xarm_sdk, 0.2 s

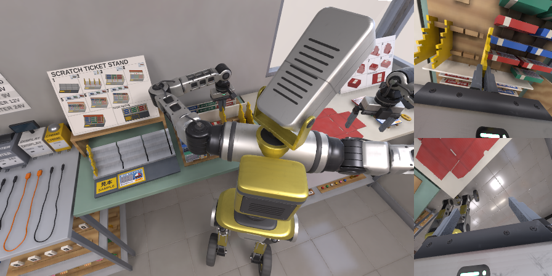R 286 -372 277, 0 0 -100, 0 -100 0, 110. L 434 205 164, 1 0 -100, -49 87 -1, 6. Base. Camera -371 97 852, 64 16 -75, 20 -98 -3
right.set_servo_cartesian([285.8, -372.4, 277.1, -180.0, -0.1, 0.0])
right.set_gripper_position(850)
left.set_servo_cartesian([433.7, 205.0, 164.2, -179.5, 0.5, -150.8])
left.set_gripper_position(45)
base.move(0.0, 0.0, 0.0)

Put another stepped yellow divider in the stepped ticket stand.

right.set_servo_cartesian([285.6, -372.7, 276.7, -180.0, 0.0, 0.0])
left.set_servo_cartesian([400.6, 250.3, 174.2, -179.9, 0.1, -150.6])
left.set_gripper_position(0)
base.move(0.1, 0.0, 0.0)
